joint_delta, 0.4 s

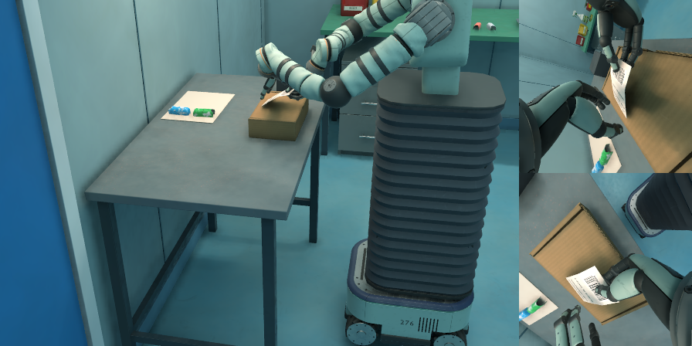R joints 53 24 -67 105 60 -109 -67, 470 -18 122, 92 6 -37, -37 -3 -93, 0, tips 13 35 104, 17 44 105, 4 43 105. L joints 49 22 -35 77 89 -75 -45, 546 20 128, 36 -9 -93, 11 99 -6, 41, tips 13 -12 105, 18 -66 105, 4 -66 105. Torso joints 316. Base. Camera 121 1932 876, 20 -86 -47, -98 -22 -2

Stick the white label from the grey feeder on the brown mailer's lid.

R482495479489463528497501t501510496i500493497m501497499 L493437489450439539479501t500500500m500500500 B500500500
